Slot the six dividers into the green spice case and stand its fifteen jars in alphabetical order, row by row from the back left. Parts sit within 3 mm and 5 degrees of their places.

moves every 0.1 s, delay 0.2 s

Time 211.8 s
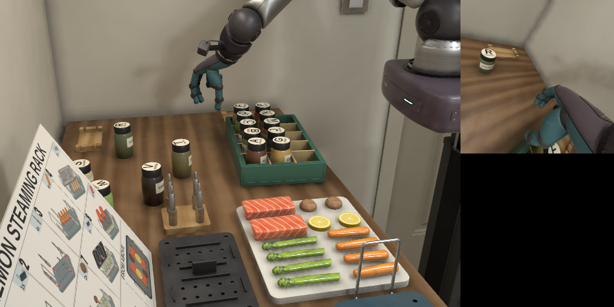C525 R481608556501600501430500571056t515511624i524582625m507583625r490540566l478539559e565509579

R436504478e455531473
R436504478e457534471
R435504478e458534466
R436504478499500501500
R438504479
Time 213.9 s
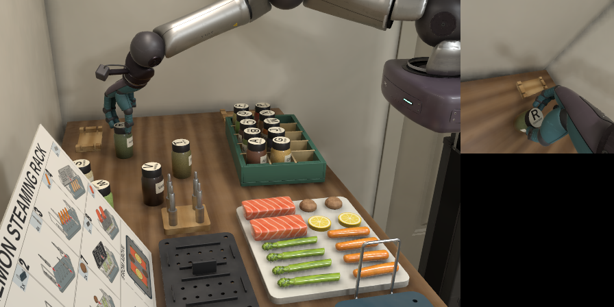C525 R433618540500600500430500571039t515519624i524573625m507573626r490540566l478539560e533537552

Ri500495500m500500499
Rt500505499i500499500m500498499
Rt500513498i499499499m500496498r500500498l501501498
Rt501517497i499497499m499493498r500500497
R502497500i499495499l501501497
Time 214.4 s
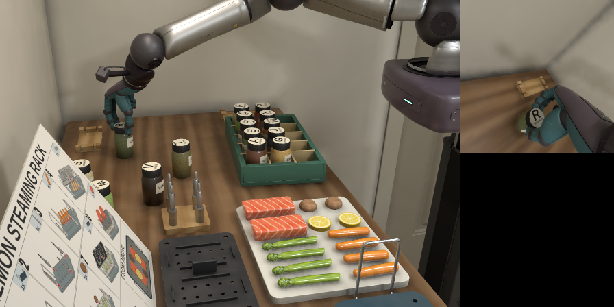C525 R433618540500600500430500571036t515519624i524569625m507571625r490540566l479539559e533537552

R503486500i500494499m500492498r500500497
R505471500r500500497l500500498
R512454498r500500497l500500498
R521443495t501515497m499491497r500500497l500500498
R535443492t501516497i499493498l500501498
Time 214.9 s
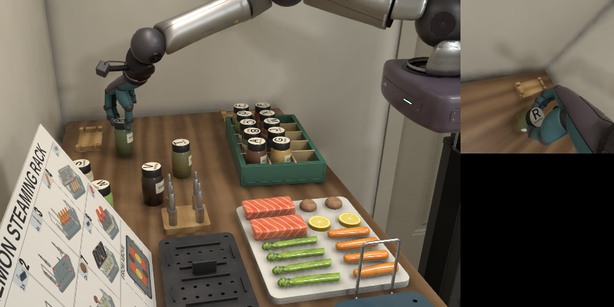C525 R434612540500600500430500571034t515521624i524569625m507571625r490540561l479540555e535532554

R547449488r500501497l500501498e528454522
R558461486l500501498
R565472484
R569482483r500501498l500501498
R572490483
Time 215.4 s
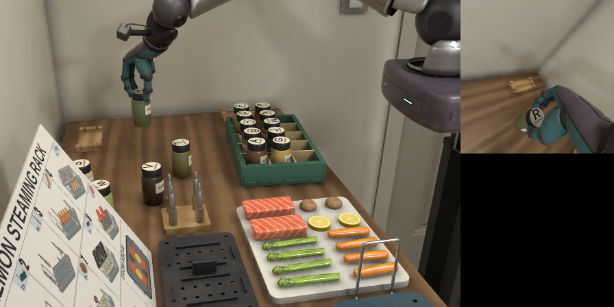C525 R452593536499600500430499571034t515521624i524569625m506570625r490541558l478541552e546514562

R573495482e532470513
R574498482r499501499e530473511
R574499482e529475508
R573499482e528475505
R573499482e527476503
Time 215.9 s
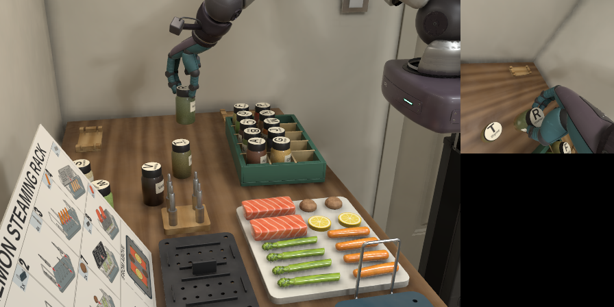C525 R480591529499600500430499571034t515521624i524569625m506570625r490542556l478542551e559501567

R573499482e526477501
R573499482e524477499
R574499483e523478497
R573499482e521479495
R573499482e519481493
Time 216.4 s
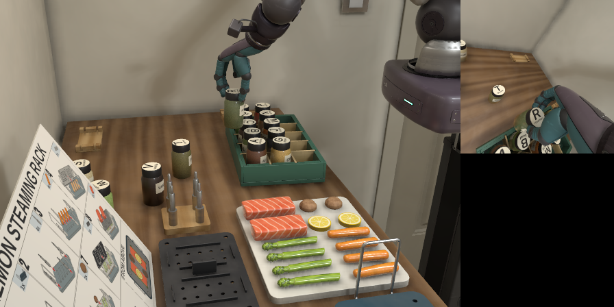C525 R508590522499600500430499571034t515521624i524569625m506570625r490543556l478542551e569491567

R573499482e516482491
R571500483e513484489
R562500485e509486489
R550500488e506490490
R532499492e503494494
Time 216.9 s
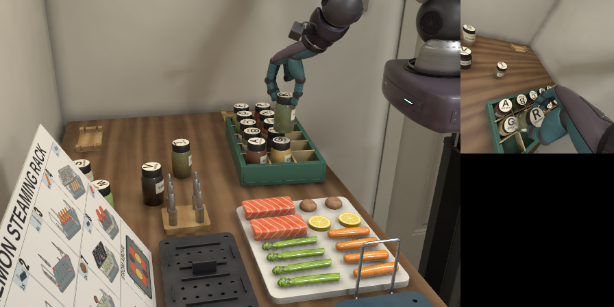C525 R536590515499600500430499571034t515521624i524569625m506570625r490543556l478542551e575484564

Re501497497
hold
hold
hold
R501510500
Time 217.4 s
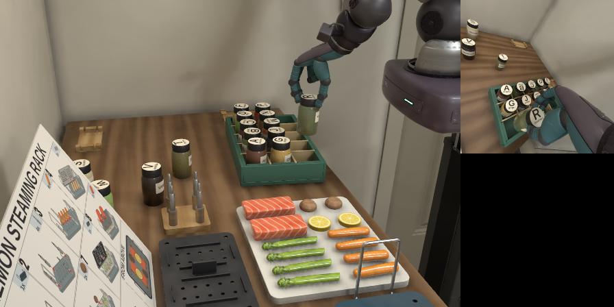C525 R544590513500600500430500571034t515521624i524569625m506570625r490543556l478542551e576483562

R501522500501500499500
R500538500
R500548499e441536485
R500551499501500499500e440544486
R501548500
R502538500
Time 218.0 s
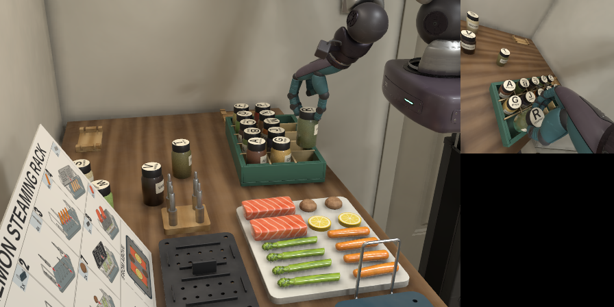C525 R544602513501600501430500571034t515521624i524569625m506570625r490543556l478542551e559492558

R502526501
R502514500
hold
R501502500
hold
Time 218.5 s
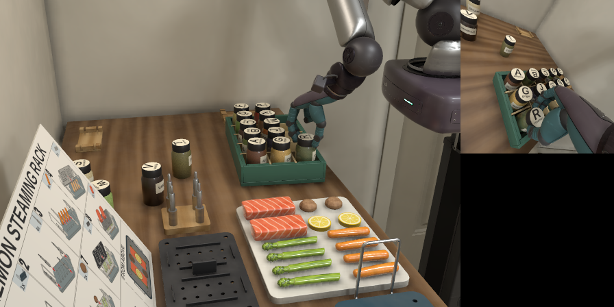C525 R544615512502600501430500571034t515521624i524569625m506570625r490543556l478542551e549502555

hold
hold
R501500500t500512498i499495499m501493498
Rt500504500i500498500m500498500
R501498500t500499500i500501500m500501500
R501494501t500497500i500503500m499503500
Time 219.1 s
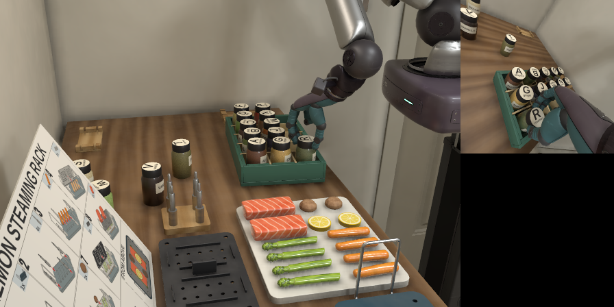C525 R544615512502600501430500571035t515520625i524569625m506571625r490543556l478542551e548502554

R501482501t500495500i500505500m500505500
R498470500t500490500i500512500m500511500r500500503l500498504e528472507
R482467496500498500500t500493500i500510500m500509500r500499504l500499503e531471508
R463471491500496500500t500497500r500498507l501498506e524479507
R444481488500494500500r500499504l501500503e510492504
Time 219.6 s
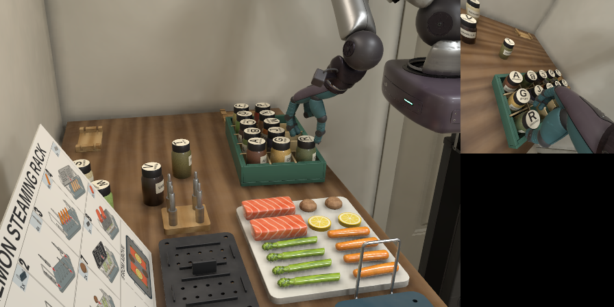C525 R542608512502600502430500571055t515511625i524580625m506581626r490542558l478541553e555495556

R434491485499493500500r500500504l500500503e496504501
R429499485499493501500r500500502l500500502e486513498
R428503485499493501500r500500502e481518496
R427504485500493501500r500500502e478521494
R428505485500492501500l501500501e477523492
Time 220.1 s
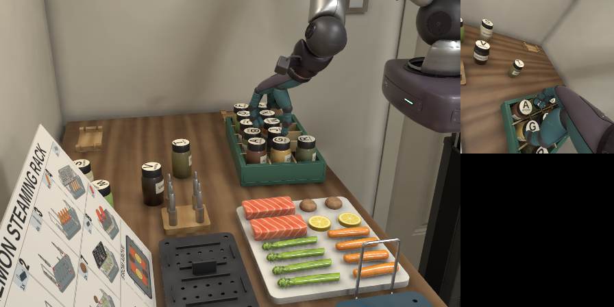C525 R517604507502600501424501565056t515511625i524582625m506582625r490541564l478540558e554496556

R427505484500492501500r500499501e476524490
R428505485500492501500l501499501e476525488
R428505484499493501500e475527486
R428505484499493501500e475528484
R428505484499493501500e475530482
